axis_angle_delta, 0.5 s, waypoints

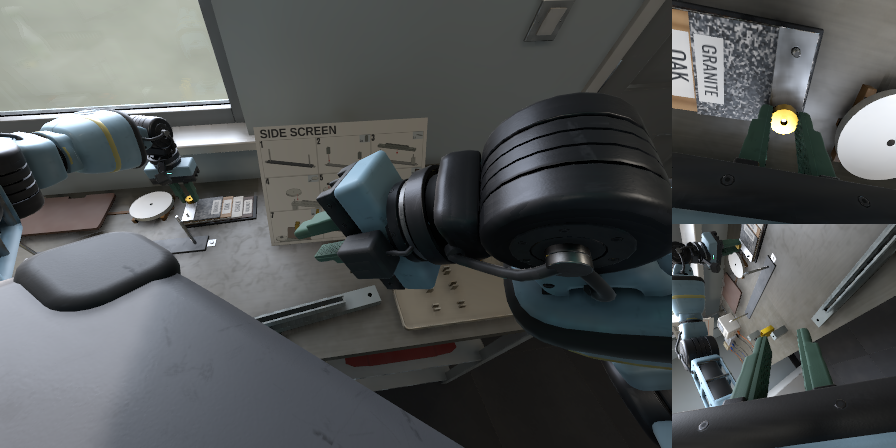R 313 138 328, -1 74 -67, 0 -67 -74, 26. L 445 681 48, 0 0 -100, -58 81 -1, 23. Base. Head 29 49. Camera 172 37 553, 58 31 -75, 48 -88 0

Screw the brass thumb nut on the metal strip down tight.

right position: 0.0 0.0 0.0
left position: 0.0 0.0 0.0; gripper: 3.4
base: 0.0 0.0 0.0
